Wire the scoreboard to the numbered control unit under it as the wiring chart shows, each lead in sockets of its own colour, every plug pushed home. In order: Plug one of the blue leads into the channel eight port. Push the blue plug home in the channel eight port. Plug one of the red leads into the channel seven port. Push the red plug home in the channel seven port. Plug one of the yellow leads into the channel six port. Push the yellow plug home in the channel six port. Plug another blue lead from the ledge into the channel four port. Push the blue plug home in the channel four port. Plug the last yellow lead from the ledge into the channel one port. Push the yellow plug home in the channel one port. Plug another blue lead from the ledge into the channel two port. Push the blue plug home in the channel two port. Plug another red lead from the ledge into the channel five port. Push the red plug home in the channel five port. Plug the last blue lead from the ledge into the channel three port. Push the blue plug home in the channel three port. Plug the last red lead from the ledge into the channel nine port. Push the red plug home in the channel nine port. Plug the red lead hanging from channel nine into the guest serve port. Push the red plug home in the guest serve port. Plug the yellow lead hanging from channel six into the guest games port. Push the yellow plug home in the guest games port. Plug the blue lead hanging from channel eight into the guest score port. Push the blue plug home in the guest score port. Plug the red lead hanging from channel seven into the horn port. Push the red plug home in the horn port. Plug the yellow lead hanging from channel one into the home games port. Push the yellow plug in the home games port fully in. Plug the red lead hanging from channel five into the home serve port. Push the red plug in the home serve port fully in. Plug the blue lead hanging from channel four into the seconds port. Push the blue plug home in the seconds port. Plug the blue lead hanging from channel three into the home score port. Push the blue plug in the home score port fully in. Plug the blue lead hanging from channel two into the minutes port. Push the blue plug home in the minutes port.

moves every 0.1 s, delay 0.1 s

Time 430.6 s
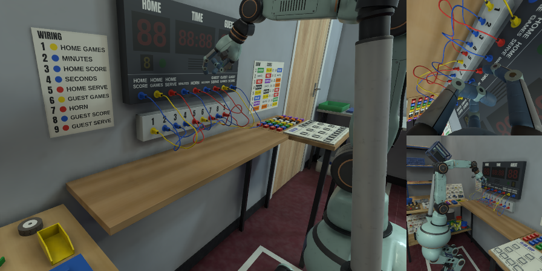C519 R509517472456580540441440554038t500528602i523513647m477513647e607476396

done
